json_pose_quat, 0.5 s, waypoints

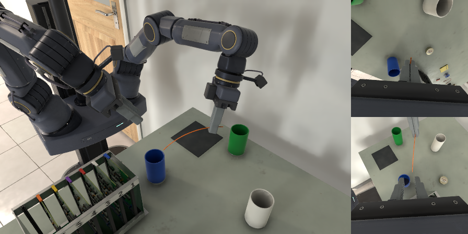R 545 -47 1086, 26 55 -80, 93 -38 5, 24. L 651 119 1024, 10 -38 -92, 78 -54 31, 0. Camera 995 -276 1479, -61 48 -63, 63 78 -1
{"right": {"position": [0.545, -0.047, 1.086], "rotation": [0.160, -0.782, -0.535, -0.276], "gripper": 0.024}, "left": {"position": [0.651, 0.119, 1.024], "rotation": [0.194, 0.878, 0.436, -0.040], "gripper": 0.000}}

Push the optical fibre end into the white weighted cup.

{"right": {"position": [0.542, -0.055, 1.091], "rotation": [0.159, -0.784, -0.536, -0.271]}, "left": {"position": [0.713, 0.124, 1.047], "rotation": [0.131, 0.936, 0.275, 0.176]}}
